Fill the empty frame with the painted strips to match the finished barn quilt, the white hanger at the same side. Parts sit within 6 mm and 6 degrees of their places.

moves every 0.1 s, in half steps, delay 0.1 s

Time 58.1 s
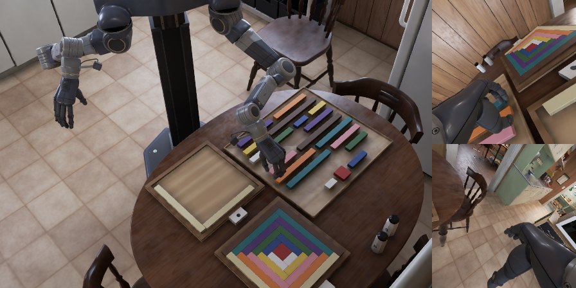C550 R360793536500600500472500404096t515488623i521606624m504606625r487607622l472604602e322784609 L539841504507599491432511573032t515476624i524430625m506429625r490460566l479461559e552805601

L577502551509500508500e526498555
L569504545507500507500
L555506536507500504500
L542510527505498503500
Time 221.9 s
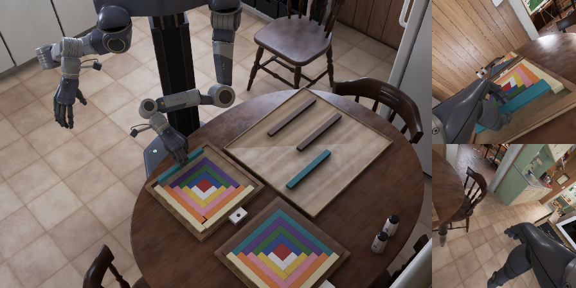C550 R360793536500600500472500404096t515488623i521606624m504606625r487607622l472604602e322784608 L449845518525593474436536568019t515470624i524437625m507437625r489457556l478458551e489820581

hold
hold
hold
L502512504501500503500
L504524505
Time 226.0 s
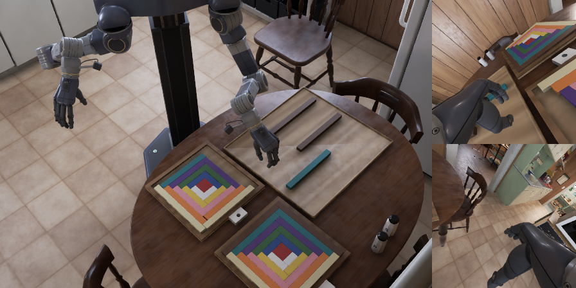C550 R360793536500600500472500404096t515488623i521606624m504606625r487607622l472604602e322784608 L536841514507599492432510573032t515477624i524430625m507429626r490460566l478461559e526828607

L608498499507500504500
L608500499506500506500
L601502499506500506500e539474495
L589502499506500506500e538472494
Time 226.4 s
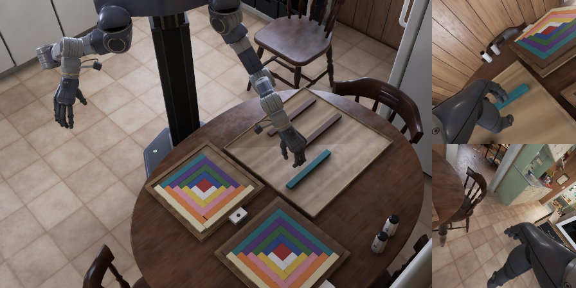C550 R360793536500600500472500404096t515488623i521606624m504606625r487607622l472604602e322784608 L559842514502600497432504573032t515477624i524430625m507429626r490460566l478461559e534823606

L571506501e528478494
L554510502503500502500
L533512500
L516510501
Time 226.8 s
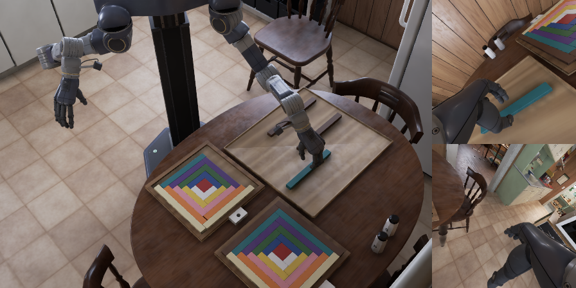C550 R361793536500600500472500404096t515488623i521606624m504606625r487607622l472604602e322784609 L571844514500600500432500573032t515477624i524430625m507429626r490460566l478461559e539820605

L506506502
hold
hold
hold
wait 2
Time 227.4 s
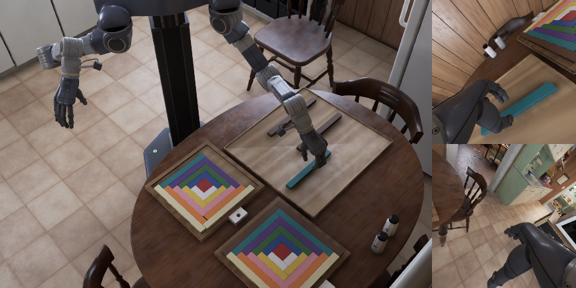C550 R361793536500600500472500404096t515488623i521606624m504606625r487607622l472604602e322784608 L572845514500600500432500573032t515477624i524430625m507429626r490460566l478461559e539820606

L497500501
hold
hold
hold
L499512504
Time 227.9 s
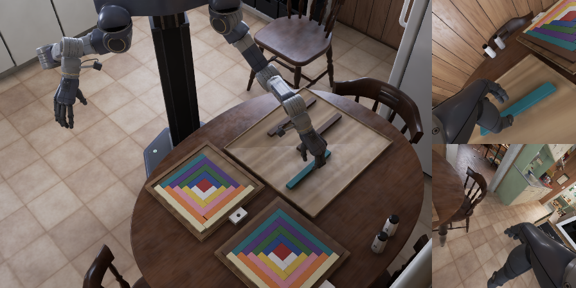C550 R361793536500600500472500404096t515488623i521606624m504606625r487607622l472604602e322784608 L571845513500600500432500573032t515477624i524430625m507429626r490460566l478461559e539820606

L501526506
L502530504
L501524503t500496500i500504500m499505500
L499518502t500495500m499506500
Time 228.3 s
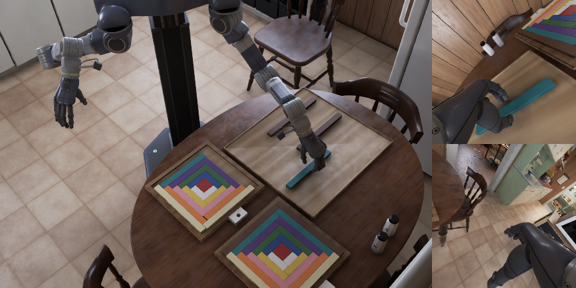C550 R361793536500600500472500404096t515488623i521606624m504606625r487607622l472604602e322784608 L571850514500600500432500573031t515476624i524431625m507430626r490460566l478461559e537822607

L499510502i500505500m500506500
L499504502t500496500i500505500m500505500
Lt499496500i500505500
Lt500497499i500501500m500502499
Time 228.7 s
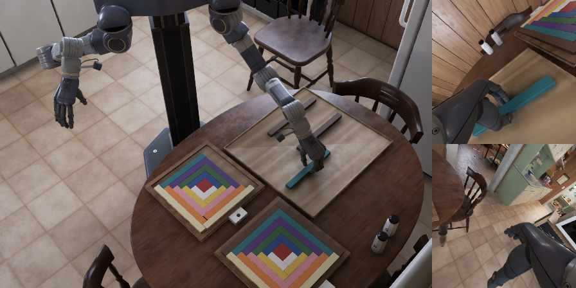C550 R361793536500600500472500404096t515488623i521606624m504606625r487607622l472604602e322784608 L571852514500600500432500573021t515472625i524436626m506436626r490460566l478461559e536822607

Lt501489497i499504498m500505497r500499498l501500499
L501498503t502482494i498507497m500509496r500500497l501499497
L502490501t502481494i499508497
L499478502i499509497m499510496r500500497l501500497
L492462502497504501500r500500497l500500498
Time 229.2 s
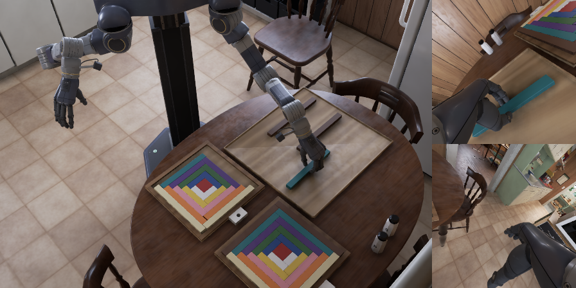C550 R361793536500600500472500404096t515488623i521606624m504606625r487607622l472604602e322784608 L571851514500600500432500573019t516470624i524436625m507437625r490460563l479460556e537822607

L481452504497510501500i499509498l500500498
L465458506496520499500r500499497l500499498
L448472506493530500500
L441486506490534501500r500499497l500499498
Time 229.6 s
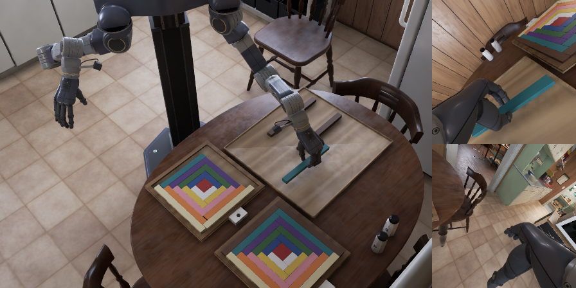C550 R361793536500600500472500404096t515488623i521606624m504606625r487607622l472604602e322784608 L565842514500600497441502580019t516470624i524437625m506437625r490459559l479460554e536823609

L441492506490534501500e489518528
L441496506492536502500
L442498508492536502500t501481494r500499499l500499499
L440500508490534501500
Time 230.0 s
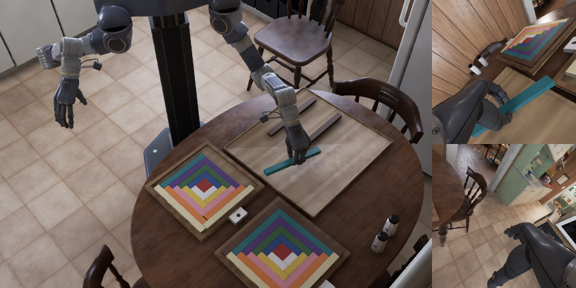C550 R360793536500600500472500404096t515488623i521606624m504606625r487607622l472604602e322784608 L552841515498600490464508593019t516470624i524437625m506437625r490459557l478459552e533827614

L440500508490534501500
L441498506490536501500r500499499
L443498506492534502500
L441500506492534502500
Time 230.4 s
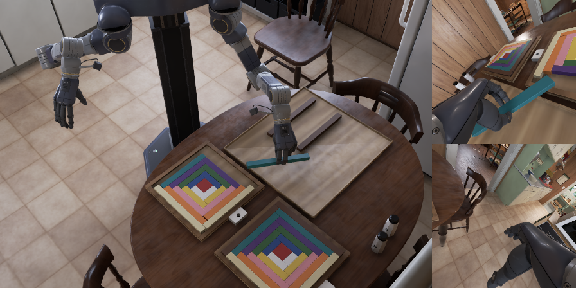C550 R360793536500600500472500404096t515488623i521606624m504606625r487607622l472604602e322784608 L539841516494599484489515598019t515470624i524437625m506437625r490458556l478458551e529830618

L441500506490534501500
L442500508490534501500
L442498508490536501500
L442498508492536502500e501500506
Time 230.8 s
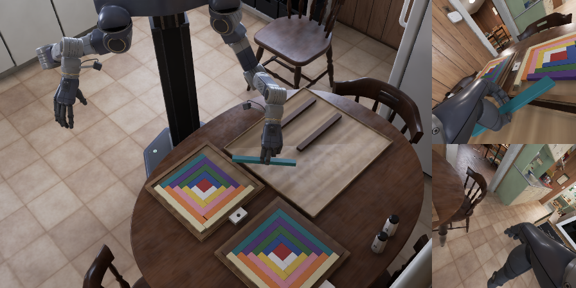C550 R360793536500600500472500404096t515488623i521606624m504606625r487607622l472604602e322784608 L526841517489597479515522596019t515470624i524437625m506437625r490457556l478458551e526831621

L441500506492534502500e503498502
L442500505490534501500
L442500508490534501500
L442500508492534502500
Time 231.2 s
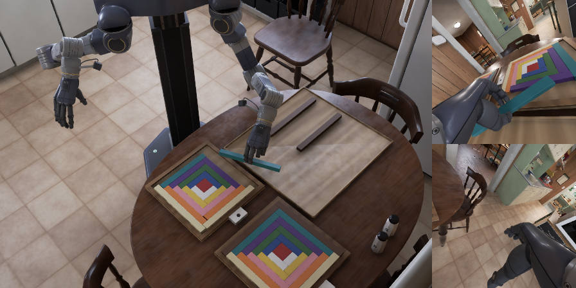C550 R360793536500600500472500404096t515488623i521606624m504606625r487607622l472604602e322784608 L512841518483596476540529587019t515470624i524437625m506437625r490457556l478458551e526831621

L443502506493534500500
L447504504493532500500
L453504505492528502500
L462506506493524500500
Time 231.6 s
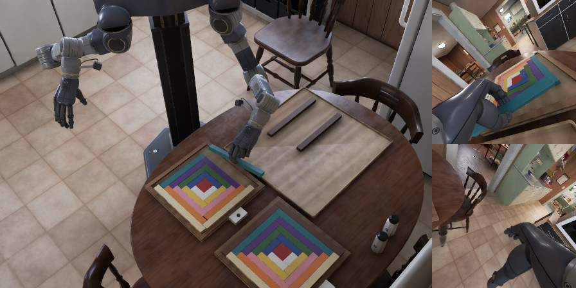C550 R360793536500600500472500404096t515488623i521606624m504606625r487607622l472604602e322784608 L500842519477594476560533573019t515470624i524437625m506437625r490457556l478458551e526831619

L471510505494518501500
L482510502497510501500
L492510502499506502500
L496506502
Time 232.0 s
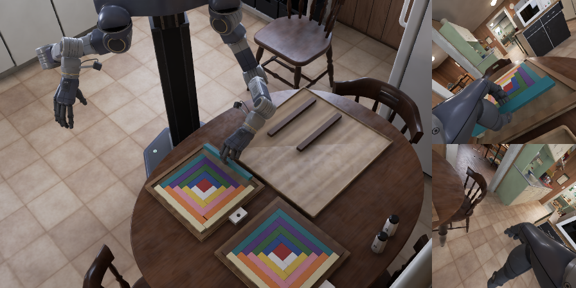C550 R360793536500600500472500404096t515488623i521606624m504606625r487607622l472604602e322784608 L494844519474593475568536564019t515470624i524437625m506437625r490457556l478458551e525831618

hold
hold
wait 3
L503500502
hold
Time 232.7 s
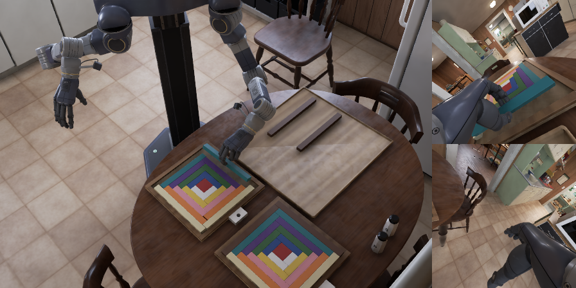C550 R360793536500600500472500404096t515488623i521606624m504606625r487607622l472604602e322784608 L494844519473593475568536564019t515470624i524437625m506437625r490457556l478458551e525831618

L503498502
hold
hold
L500512500499500497500
L499526497501502496500t502481494i498509497m500509497
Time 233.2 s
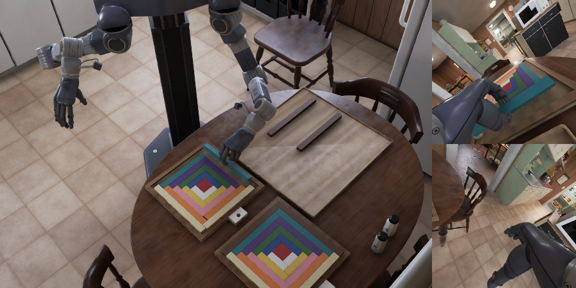C550 R360793536500600500472500404096t515488623i521606624m504606625r487607622l472604602e322784608 L494845519473593475568536564019t515470624i524437625m506437625r490457556l478458551e525831618

L499526494
L501518496t501486496i499507498m500507498
L499512497t500495499i500502499m500502499
L501506498t500501500i501499500m500499500
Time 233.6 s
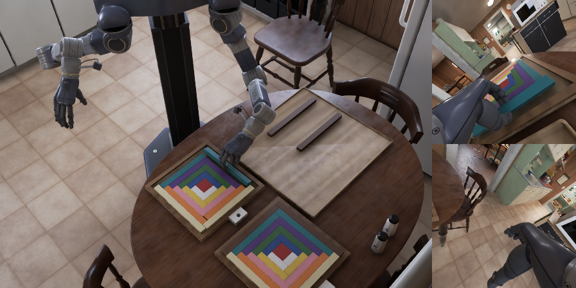C550 R360793536500600500472500404096t515488623i521606624m504606625r487607622l472604602e322784608 L494850518475594476569535563019t515471624i523437625m506437626r490457556l478458551e525831618

L500502500t500502500i500498500m500498499
Lt500503499i500497500m499497499
Lt500502500i500497500
Lm500497500r500501502l500501501
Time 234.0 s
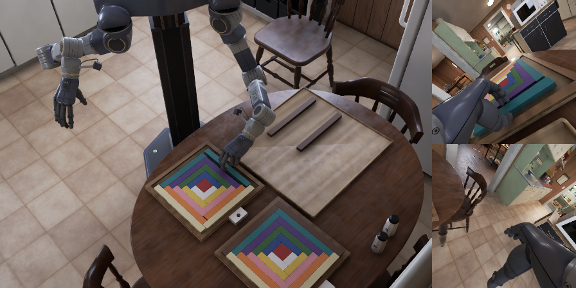C550 R360793536500600500472500404096t515488623i521606624m504606625r487607622l472604602e322784608 L494851517475594476569535563024t515473624i524434625m506434625r490457556l478458551e525831618

hold
L495500497t500502500l500500501
L488500490r500500501l500500501
L486498488t500501500r500500502l501501502
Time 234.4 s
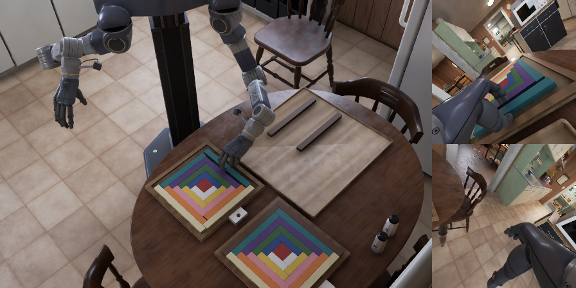C550 R360793536500600500472500404096t515488623i521606624m504606625r487607622l472604602e322784608 L493851516475594476569535563028t515475624i524432625m506432625r490458558l478459552e525831617

L491498492l501502502
L495498497500500500500r500500502l501501502
L498498499
L501494503r500501501
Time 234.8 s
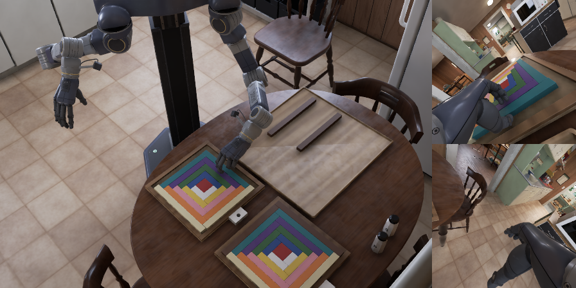C550 R360793536500600500472500404096t515488623i521606624m504606625r487607622l472604602e322784608 L491851515475594476569534564029t515476624i524432625m506432625r490459560l479460555e526831615

L506486506t501500500i500498500m500498500r500500502l500500502
L507474507500498500500r500501503e513494499
L510464507500496500500t500501500i500498500r500501503l500501502
L530464517504486501500r500501503l500501502
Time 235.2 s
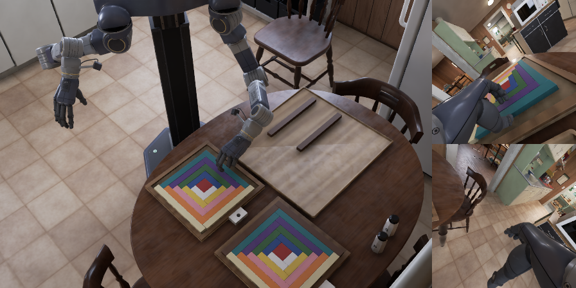C550 R360793536500600500472500404096t515488623i521606624m504606625r487607622l472604602e322784608 L492847515475594476569534564031t516476624i524431625m506430625r490459563l478460557e527830615

L553470528507476500500l500500502
L569480533507468500500
L574488537507464500500l501500501
L576494538510464499500
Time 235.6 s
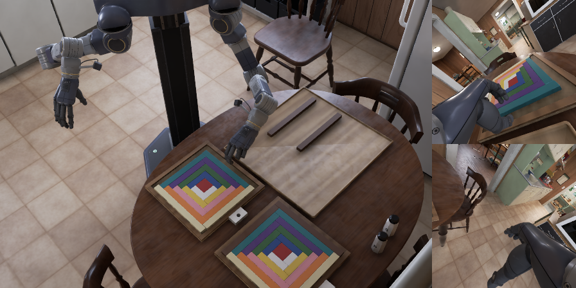C550 R360793536500600500472500404096t515488623i521606624m504606625r487607622l472604602e322784608 L504841521480595476555531578032t515477624i524430625m506430625r490460565l478461559e524832623

L578498537510464499500
L578500537510464499500r500500501
L578500537510466499500
L577500536510466499500e491504518
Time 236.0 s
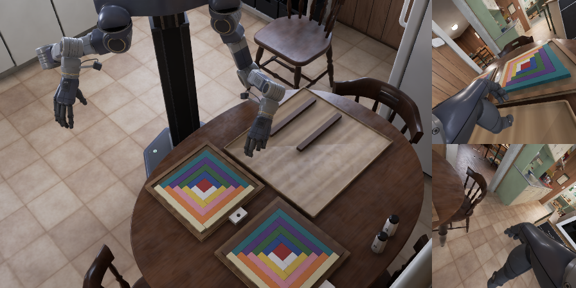C550 R360793536500600500472500404096t515488623i521606624m504606625r487607622l472604602e322784608 L521841529486597478531525592032t515477624i524430625m506430625r490460566l479461559e518835628

L577498536508464498500e493502517
L577498536508464498500
L577498536510464499500
L577500536509464501500
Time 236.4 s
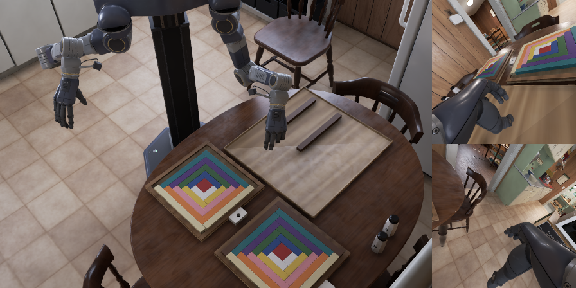C550 R360793536500600500472500404096t515488623i521606624m504606625r487607622l472604602e322784608 L538841537492598482505519598032t515477624i524430625m506430625r491460566l479461559e517835631

L578500537509464501500
L578500537510464499500
L577498536508464498500
L577498536508464498500
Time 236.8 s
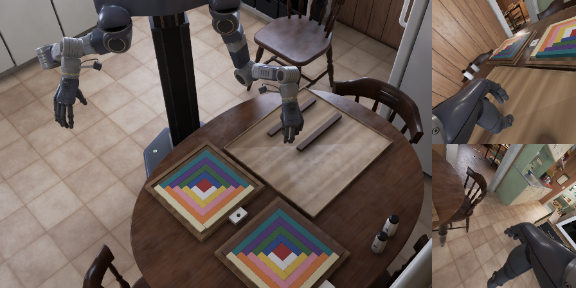C550 R361793536500600500472500404096t515488623i521606624m504606625r487607622l472604602e322784608 L556841545496599487478512597032t515477624i524430625m506430625r491460566l479461559e518835631

L578498537510464499500
L578500537510464499500e528490504
L577500536508464498500e530488505
L572502533508468498500
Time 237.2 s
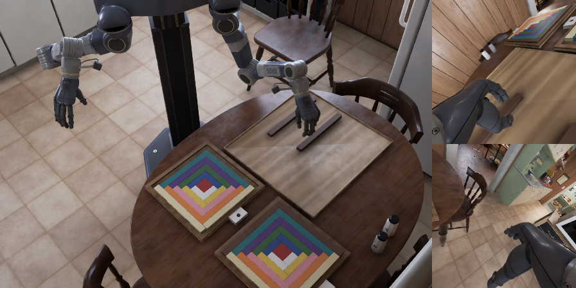C550 R361793536500600500472500404096t515488623i521606624m504606625r487607622l472604602e322784608 L573841553499600493452505588032t515477624i524430625m506430625r491460566l479461559e524833632

L564502530507470500500
L551506524506476499500
L540510519506482499500
L526510512503488499500
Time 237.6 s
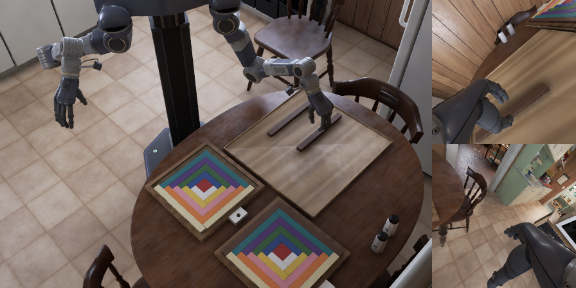C550 R361793536500600500472500404096t515488623i521606624m504606625r487607622l472604602e322784608 L586842559500600498435501576032t515477624i524430625m506430625r491460566l479461559e528831631

L514510507501492498500
hold
L499502502
L499500502
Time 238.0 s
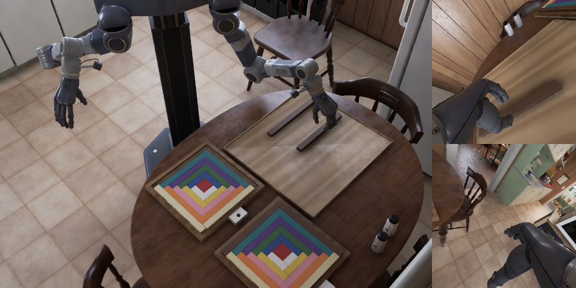C550 R361793536500600500472500404096t515488623i521606624m504606625r487607622l472604602e322784608 L589844560501600499431501573032t515477624i524430625m506430625r491460566l479461559e528831631

hold
L501502503
L498516503
L498532503501502503500
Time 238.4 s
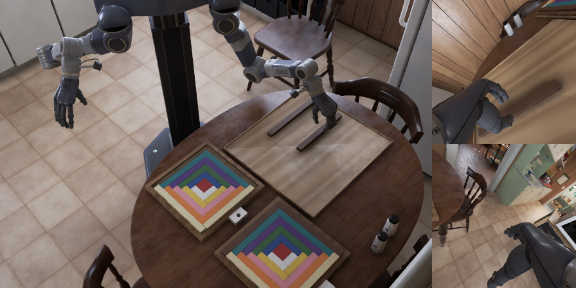C550 R361793536500600500472500404096t515488623i521606624m504606625r487607622l472604602e322784608 L589846561501600499431501573032t515477624i524430625m506430625r491460566l479461559e526832632

L498532503
L501526503500500500500t500497500i500504500m500503500
L501518503t500496500i500505500m500504500
L499510502t500496500i500505500m500504500
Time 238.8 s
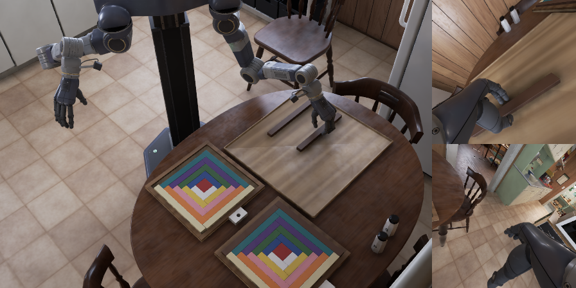C550 R361793536500600500472500404096t515488623i521606624m504606625r487607622l472604602e322784608 L588852561500600500432500573027t515474624i524433625m506432625r490460566l479461559e524833632

L500504500t500496500i500505500m500504500
Lt500497500i500504500m500504500
Lt500501500i499500500m500501500
Lt500493498i499503499m500502499r500500499
Lt501485496i499507498m500505498r500500497l500500498
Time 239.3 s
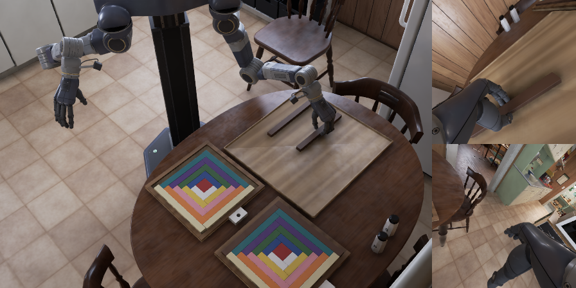C550 R361793536500600500472500404096t515488623i521606624m504606625r487607622l472604602e322784608 L588852561500600500432500573022t515473624i524436626m506436625r491460566l479461559e523833632

Lt502480494i499509497m500507497
Lt502482495i499509497m500508497r500500497l501500497
L498500503i498511497m499509497r500500497
Ll501500497
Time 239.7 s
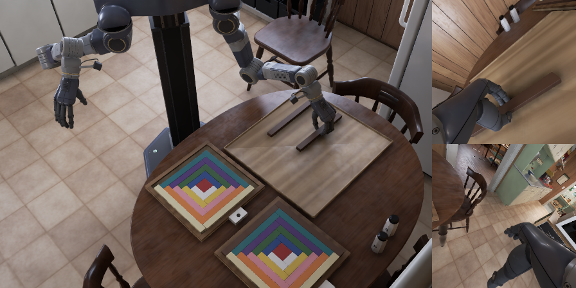C550 R361793536500600500472500404096t515488623i521606624m504606625r487607622l472604602e322784608 L588852561500600500432500573019t515470624i524436625m507436625r491460563l479461557e523833632

Lt501482494r500500497
Ll500500498
Lr499500497l500500498
L500494500
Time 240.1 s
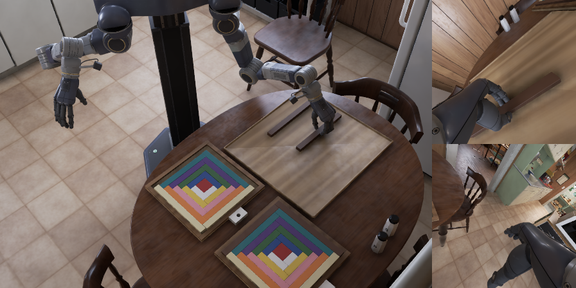C550 R361793536500600500472500404096t515488623i521606624m504606625r487607622l472604602e322784608 L588852561500600500432500573018t515470624i523437625m506437625r491460560l479461554e523833632

L500484500
L494470501r500499499l500499499
L482454498
L459452490
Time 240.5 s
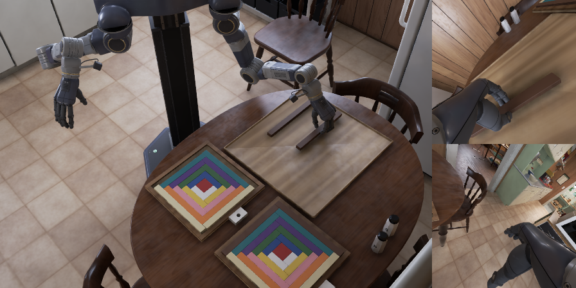C550 R361793536500600500472500404096t515488623i521606624m504606625r487607622l472604602e322784608 L587848561500600500432500573018t515470624i523437626m506436625r490460558l479460552e525832631

L428464482r500499499l500499499
L406480476e468512498
L398490473498500499500e460514500
L396496472r499498499l500499499e456514497
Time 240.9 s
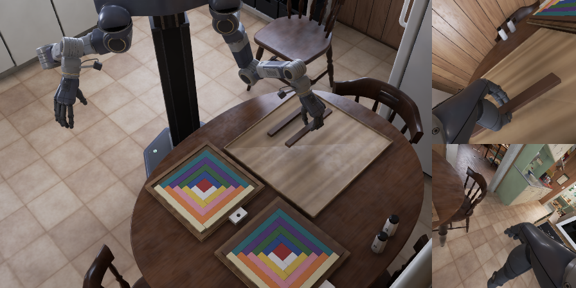C550 R361793536500600500472500404096t515488623i521606624m504606625r487607622l472604602e322784608 L571841556500600500432501573018t515470624i523437626m506436625r490459557l478459551e519834630

L395500474e459512497
L398500473e466508497
L398500473500500500500e473506497
L398500473e482504495
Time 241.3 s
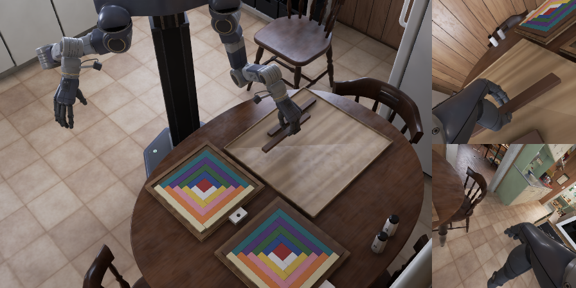C550 R360793536500600500472500404096t515488623i521606624m504606625r487607622l472604602e322784608 L548841550501600499432501573018t515470624i523437626m506436625r490457556l478458551e511836630

L398500473e494502491
L398498473498500499500e505500484
L398498473e518498476
L399500475e527494463
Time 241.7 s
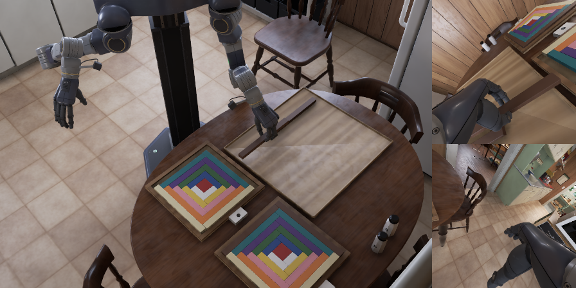C550 R360793536500600500472500404096t515488623i521606624m504606625r487607622l472604602e322784608 L525841543502600498432503573018t515470624i523437626m506436625r490457556l478458551e511836626

L399500475e530490448
L398498473499500502500e527486434
L398498473e518480426
L398500473e505478420
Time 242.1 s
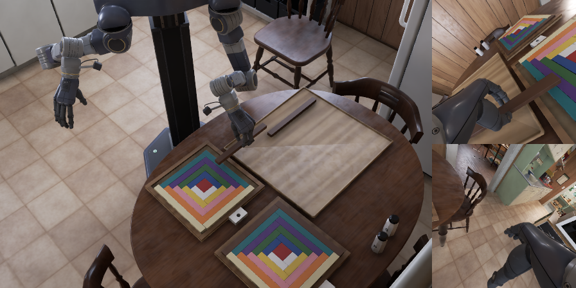C550 R360793536500600500472500404096t515488623i521606624m504606625r487607622l472604602e322784608 L503841537502600498431503573018t515470624i523437626m506436625r490457556l478458551e516833612

L397500475498502499500e490476417
L397498475e476474417
L398498473499500502500e463472421
L398498473499500502500e453470426
